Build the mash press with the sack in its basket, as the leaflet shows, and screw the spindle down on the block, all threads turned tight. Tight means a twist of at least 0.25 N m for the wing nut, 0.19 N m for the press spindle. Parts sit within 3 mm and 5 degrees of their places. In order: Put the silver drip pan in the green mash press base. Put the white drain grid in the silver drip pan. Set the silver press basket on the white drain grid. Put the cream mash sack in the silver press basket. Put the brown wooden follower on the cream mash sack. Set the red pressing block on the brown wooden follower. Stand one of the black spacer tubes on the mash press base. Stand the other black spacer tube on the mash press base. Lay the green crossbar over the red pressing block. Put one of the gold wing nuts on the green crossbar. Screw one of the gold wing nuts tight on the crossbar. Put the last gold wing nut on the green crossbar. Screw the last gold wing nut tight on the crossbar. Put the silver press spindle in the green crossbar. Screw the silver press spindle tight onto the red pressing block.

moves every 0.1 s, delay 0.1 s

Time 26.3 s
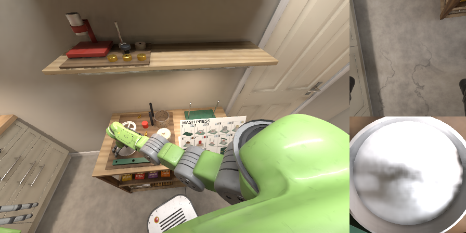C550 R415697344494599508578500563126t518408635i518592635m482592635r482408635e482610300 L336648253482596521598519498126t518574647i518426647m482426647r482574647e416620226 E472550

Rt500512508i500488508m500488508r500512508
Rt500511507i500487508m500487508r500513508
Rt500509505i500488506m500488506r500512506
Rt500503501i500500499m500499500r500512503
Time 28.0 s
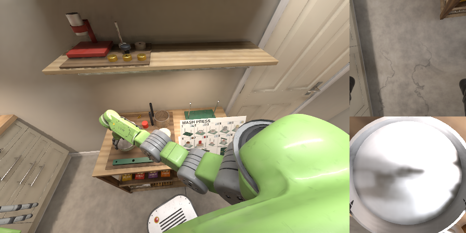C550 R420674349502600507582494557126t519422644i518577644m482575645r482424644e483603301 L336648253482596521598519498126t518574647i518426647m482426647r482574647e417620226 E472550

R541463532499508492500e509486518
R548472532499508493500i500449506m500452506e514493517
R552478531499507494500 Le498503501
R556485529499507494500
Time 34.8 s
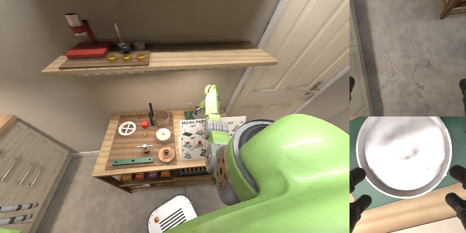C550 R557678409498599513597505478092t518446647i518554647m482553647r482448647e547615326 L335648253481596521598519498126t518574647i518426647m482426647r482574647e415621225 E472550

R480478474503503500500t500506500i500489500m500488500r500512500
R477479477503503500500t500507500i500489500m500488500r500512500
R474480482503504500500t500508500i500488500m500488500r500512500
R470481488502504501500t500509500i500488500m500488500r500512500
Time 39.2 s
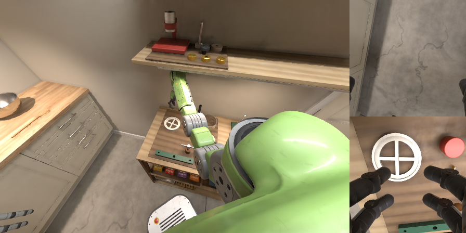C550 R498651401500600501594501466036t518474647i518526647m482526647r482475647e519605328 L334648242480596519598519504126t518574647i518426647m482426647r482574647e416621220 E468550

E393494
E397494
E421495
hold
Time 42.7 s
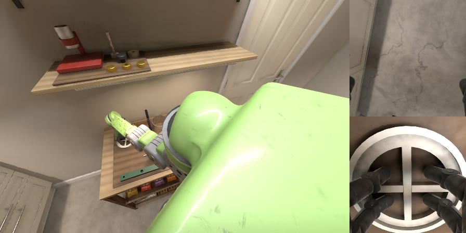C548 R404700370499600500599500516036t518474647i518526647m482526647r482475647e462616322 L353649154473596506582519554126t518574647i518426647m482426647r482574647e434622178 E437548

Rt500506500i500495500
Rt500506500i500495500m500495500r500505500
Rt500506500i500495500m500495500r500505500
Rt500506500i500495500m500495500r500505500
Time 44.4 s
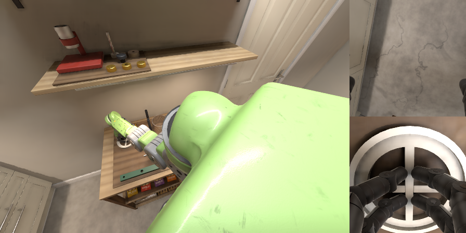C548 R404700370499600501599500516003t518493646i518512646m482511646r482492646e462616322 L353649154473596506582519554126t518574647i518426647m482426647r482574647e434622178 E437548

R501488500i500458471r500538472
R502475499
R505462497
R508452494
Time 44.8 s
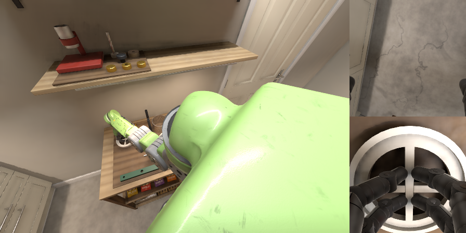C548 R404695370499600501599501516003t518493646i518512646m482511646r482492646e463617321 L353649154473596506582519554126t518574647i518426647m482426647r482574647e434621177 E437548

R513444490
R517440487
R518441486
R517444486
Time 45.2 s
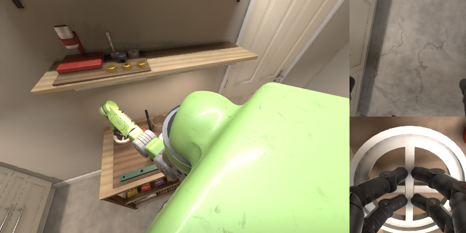C548 R409672366498600501599501516003t518493646i518512646m482511646r482492646e469619316 L353649154473596506582519554126t518574647i518426647m482426647r482574647e434621178 E437548

R514453488
R511464491
R507479495
hold
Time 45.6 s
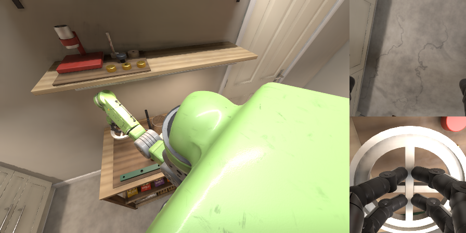C548 R415651361498600501599501516003t518493646i518512646m482511646r482492646e472613313 L353649154473596506582519554126t518574647i518426647m482426647r482574647e434622178 E437548

hold
hold
hold
hold
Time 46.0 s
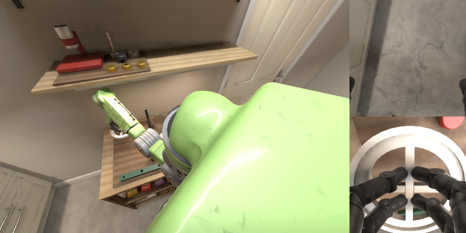C548 R415650360499600501599501516003t518493646i518512646m482511646r482492646e473611313 L353649154473596506582519554126t518574647i518426647m482426647r482574647e434621178 E437548

R502499499
hold
hold
hold
B499499500
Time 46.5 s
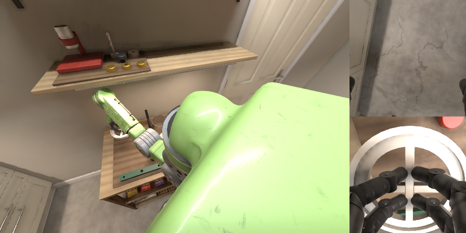C548 R415650360499600501599500516003t518493646i518512646m482511646r482492646e472611313 L353649154473596506582519554126t518574647i518426647m482426647r482574647e434622178 E437548

B494495500
B488489500
B482482500
B476477500
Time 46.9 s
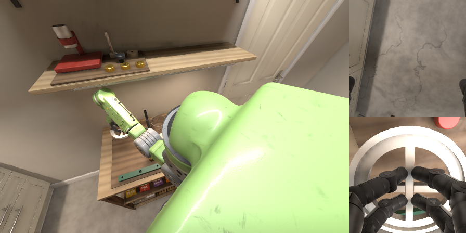C548 R417650361500600501599500516003t518493646i518512646m482511646r482492646e474611313 L354650155474596507582519554126t518574647i518426647m482426647r482574647e435622178 E437548

B470471501
Ri500458470r500537473 B466467501
B462463500
B458459500
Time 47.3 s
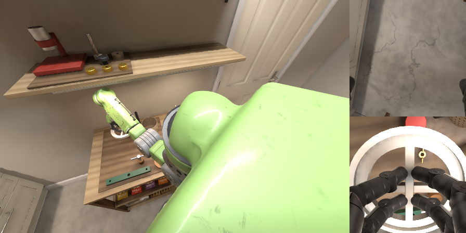C548 R416650360499600501599501516003t518493646i518512646m482511646r482492646e470611312 L353649154473596506582519554126t518574647i518426647m482426647r482574647e432622177 E437548

B454456501
B452455501
B451453500
B451452500
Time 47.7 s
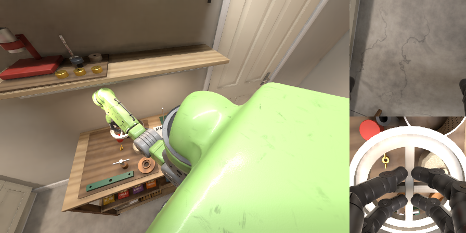C548 R416650360500600501599500516003t518493646i518512646m482511646r482492646e470611312 L353649154473596506582519554126t518574647i518426647m482426647r482574647e431622177 E437548

B450452500
B451453501
B453454501
B456457500
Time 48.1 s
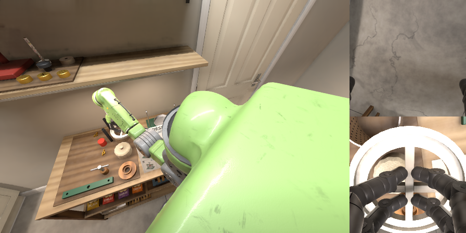C548 R415650360499600500599501516003t518493646i518512646m482511646r482492646e469611312 L353649154473596506582519554126t518574647i518426647m482426647r482574647e430622176 E437548

B458460500
B462464500
B467468500
B472473500
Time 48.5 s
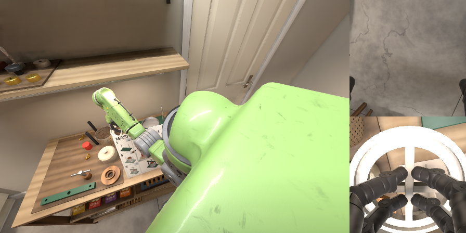C548 R415650360499600500599501516003t518493646i518512646m482511646r482492646e469611312 L352649154473596506582520554126t518574647i518426647m482426647r482574647e431622177 E437548

B477478501
B483484501
B490490500
B496496500
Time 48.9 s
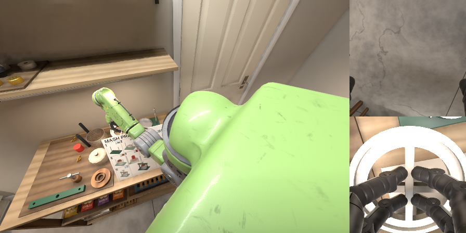C548 R414650360499600500599501516003t518493646i518512646m482511646r482492646e470611313 L352649154473596506582520554126t518574647i518426647m482426647r482574647e432622177 E437548

Ri500457469r500537474
hold
hold
hold
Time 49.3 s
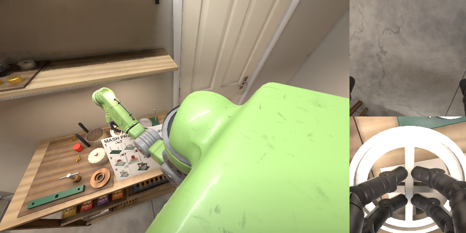C548 R415650360500600501599500516003t518493646i518512646m482511646r482492646e473611314 L353649155473596506582519554126t518574647i518426647m482426647r482574647e435622178 E437548

hold
hold
hold
hold
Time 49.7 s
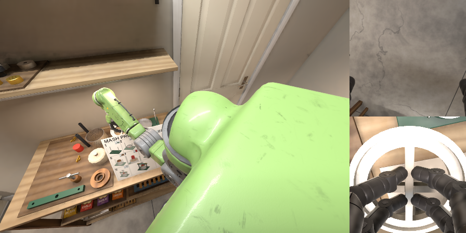C548 R415650360499600501599501516003t518493646i518512646m482511646r482492646e472611313 L353649154473596506582519554126t518574647i518426647m482426647r482574647e434622178 E437548

hold
E501500
E515500
E544498
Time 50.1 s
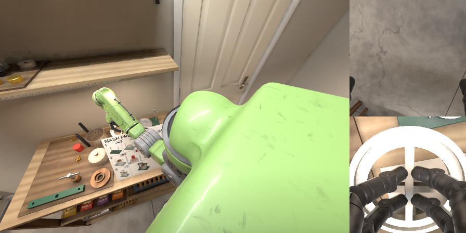C548 R416650361500600501599500516003t518493646i518512646m482511646r482492646e473611313 L353649155473596507582519554126t518574647i518426647m482426647r482574647e434622178 E437548

E578496
E605495
E618495
E613495
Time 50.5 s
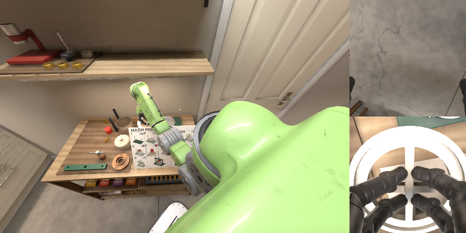C547 R463650381500600501598501483003t518493646i518512646m482511646r482492646e501611317 L336649208477596515595519524126t518574647i518426647m482426647r482574647e420622203 E457547

E590496
E556497
Rt500530480r500536475
hold
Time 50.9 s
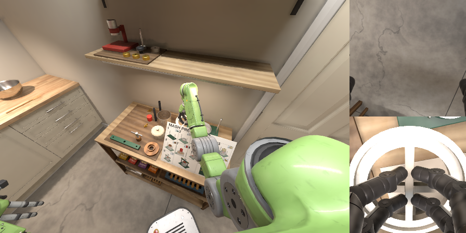C547 R520650384500600501585500448003t518493646i518512646m482511646r482492646e533612311 L339650269484596522597519488126t518574647i518426647m482426647r482574647e416622233 E478546

hold
hold
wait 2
R509504503500498500500
R519510507499497500500
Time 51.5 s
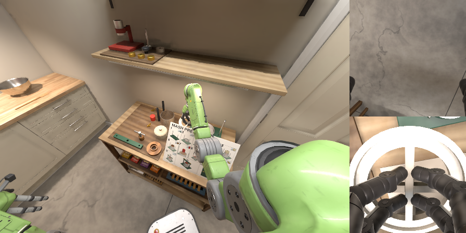C546 R524651383500600501584500446003t518493646i518512646m482511646r482492646e535612310 L339650272484596523597519486126t518574647i518426647m482426647r482574647e415622235 E479546

R530517511499496501500
R540521514500495501500
R547525515500495500500
R549526515501496500500
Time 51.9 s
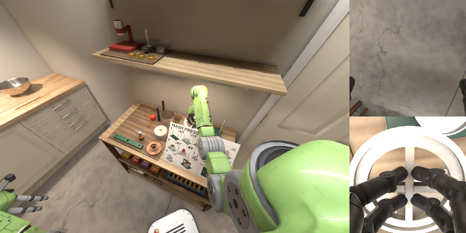C546 R535658388499600499588500452003t518493646i518512646m482511646r482492646e540613314 L339650272484596523597519486126t518574647i518426647m482426647r482574647e416622235 E479546

R545526517501496500500
R538525520502496499500
R526527525502495499500
R515529528502495500500
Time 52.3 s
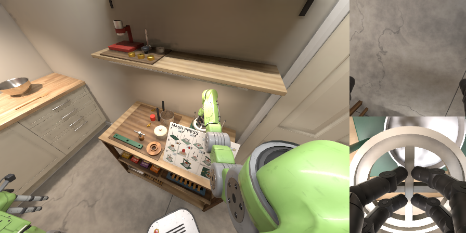C546 R554670396500600499590500457003t518493646i518512646m482511646r482492646e547613320 L339650272484596523597519486126t518574647i518426647m482426647r482574647e415622235 E479546

R509529521502496500500
R507526510502497500500
R504515502
R502503499
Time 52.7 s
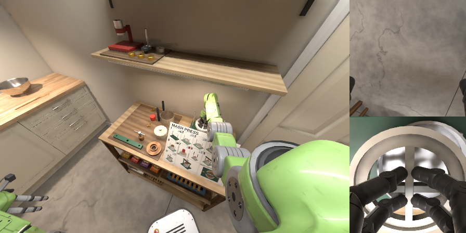C547 R559683405499600499593500463003t518493646i518512646m482511646r482492646e551607330 L339650272484596523597519486126t518574647i518426647m482426647r482574647e415622234 E479546

hold
hold
R500499499501500500500
hold
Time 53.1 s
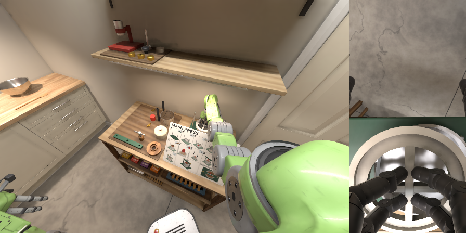C546 R560684406499600500593501463003t518493646i518512646m482511646r482492646e551608330 L339650272484596523597519486126t518574647i518426647m482426647r482574647e415622235 E479546

R504500497i500457468r500536476
R511503493501499499500
R513506491
R509507492500499499500
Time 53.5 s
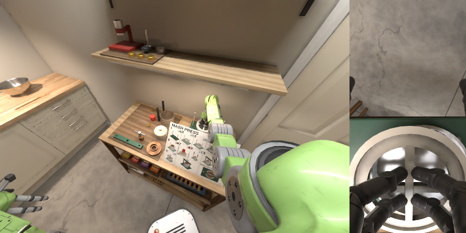C546 R562685404500600501593500464003t518493646i518512646m482511646r482492646e552610328 L339650272484596523597519486126t518574647i518426647m482426647r482574647e415622235 E479546

R504506496
R501507498
R500505499
R500504499
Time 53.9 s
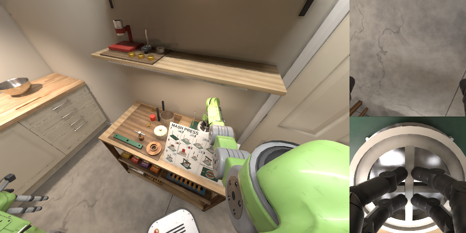C546 R564689403501600501594500465003t518493646i518512646m482511646r482492646e552611327 L339650272484596523597519486126t518574647i518426647m482426647r482574647e415622235 E479546

R500504498
R500505498
R501507498
R500510498
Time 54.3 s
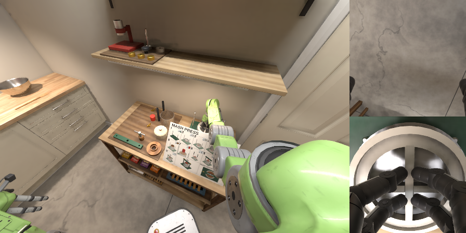C546 R564691403501600501594500465003t518493646i518512646m482511646r482492646e553611328 L339650272484596523597519486126t518574647i518426647m482426647r482574647e415622235 E479546

R500511498
R500510497
R500507498
hold
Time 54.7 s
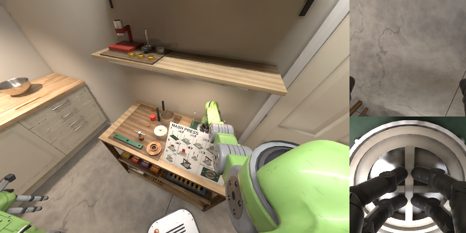C546 R564696402501600501594499465003t518493646i518512646m482511646r482492646e553610329 L339650272484596523597519486126t518574647i518426647m482426647r482574647e415622235 E479546

R500499498
hold
hold
Rt500516492i500475487m500477489r500520491
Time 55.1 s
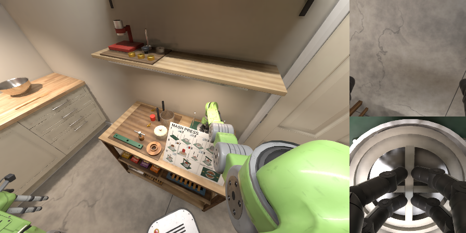C546 R564697403501600501594500465003t518493646i518512646m482511646r482492646e553610329 L339650272484596523597519486126t518574647i518426647m482426647r482574647e415622235 E479546

Rt500501500i500499500m500499500r500501500
Rt500499500i500501500m500501500r500499500
R500500498t500499500i500501500m500501500r500499500
Rt500499499i500501499m500501499r500499499
Rt500498499i500502499m500502499r500498499
Rt500490500i500508500m500509500r500491500
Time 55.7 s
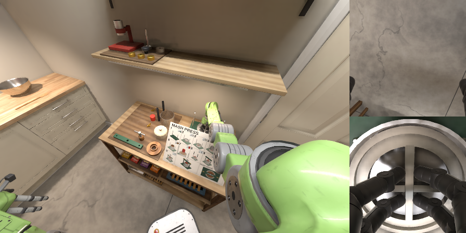C546 R564697403501600501594500465009t518490647i518515647m482513646r482489646e553610329 L339650272484596523597519486126t518574647i518426647m482426647r482574647e415622235 E479546

Rt500487500i500509500m500511500r500488500
Rt500487500i500506501m500511501r500488501
Rt500492499i500502500m500508500r500491500
R500495498t500499500i500498500m500501501r500496501
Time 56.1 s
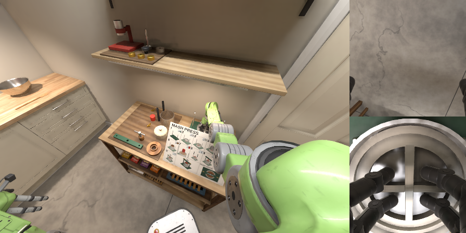C546 R564697403501600501594500465029t518477646i518522647m482523646r482479646e553610329 L339650272484596523597519486126t518574647i518426647m482426647r482574647e415622235 E479546

R500487498t500506499i500492498m500493498r500507498
R500478499t500517495i500478491m500476492r500524492
R501472499t500526489i500465482m500463482r500538482
R500476498t500497502i500504502m500503502r500497502
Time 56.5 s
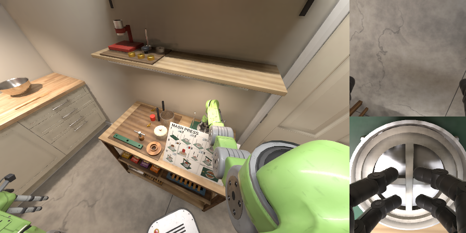C546 R564690402501600501594500465006t518487643i518509642m482511642r482490642e552612327 L339650272484596523597519486126t518574647i518426647m482426647r482574647e415622235 E479546

R500488498t500489505i500517507r500485506
R500497499i500517507
hold
Rr500497501
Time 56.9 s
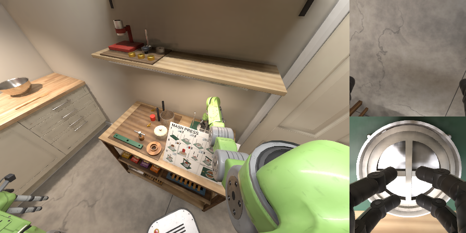C546 R564686403501600501594500465021t518481646i518518646m482518646r482482646e552612326 L339650272484596523597519486126t518574647i518426647m482426647r482574647e415622235 E479546

hold
R500498498t500497500i500504500m500504500r500497500
R500495494501498501500t500491500i500509500m500509500r500491500
R499492490502497503500t500486500i500514500m500514500r500486500
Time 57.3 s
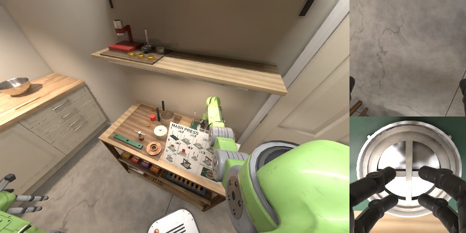C546 R564686402501600501594500465026t518479646i518521647m482521646r482479646e552612326 L339650272484596523597519486126t518574647i518426647m482426647r482574647e415622235 E479546

R498487485502497503500t500483500i500517500m500517500r500483500
R496481481503496502500t500483500i500518500m500518500r500482500
R494475477503496502500t500483500i500519500m500519500r500481500
R491471475504495502500t500482500i500519500m500519500r500481500
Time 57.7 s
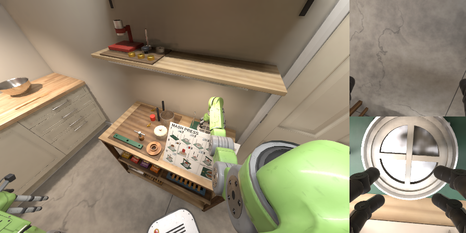C546 R563679396497600506595505471066t518459647i518540647m482540647r482460647e552619317 L339650272484596523597519486126t518574647i518426647m482426647r482574647e415622235 E479546

R490471480504495502500t500482500i500519500m500519500r500481500
R489474487504496501500t500484500i500519500m500519500r500481500
R488476496505496500500t500482500i500518500m500519500r500481500
R487479505506496500500t500484498i500518497m500518497r500482497
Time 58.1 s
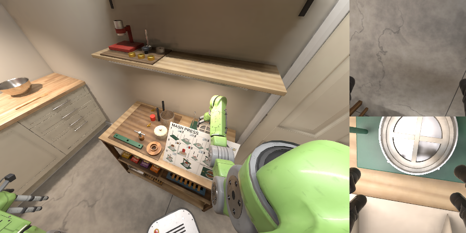C546 R558667389495599514597508477111t518437647i518564647m482564647r482436647e550623307 L339650272484596523597519486126t518574647i518426647m482426647r482574647e415622235 E479546

R486481515507495499500t500485495i500514495m500514495r500486495
R484483524508495498500
R482484531510495497500
R483485535511496496500m500502499
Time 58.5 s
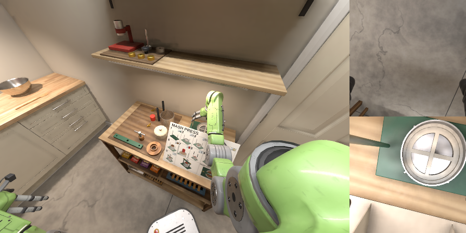C546 R551659398496597524599508486126t518420643i518580643m482580643r482420643e547622308 L339650272484596523597519486126t518574647i518426647m482426647r482574647e415622235 E479546

R483485536511495496500
R483484534511494496500
R486483528511494496500
R489483521511494496500
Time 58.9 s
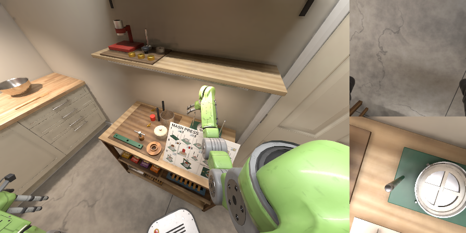C546 R544652413499592539600503495126t518419642i518581642m482581642r482419642e544618315 L339650272484596523597519486126t518574647i518426647m482426647r482574647e415622235 E479546

R492486513509494497500
R495490506507495497500
hold
R501498500502499500500
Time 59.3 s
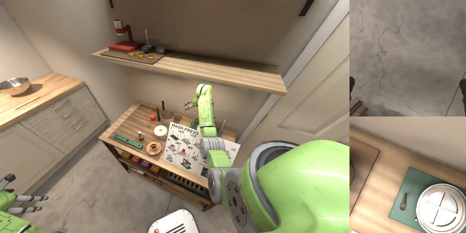C546 R540647419500587549600498503126t518419642i518581642m482581642r482419642e542618316 L339650272484596523597519486126t518574647i518426647m482426647r482574647e415622235 E479546

hold
hold
hold
hold
B500499504
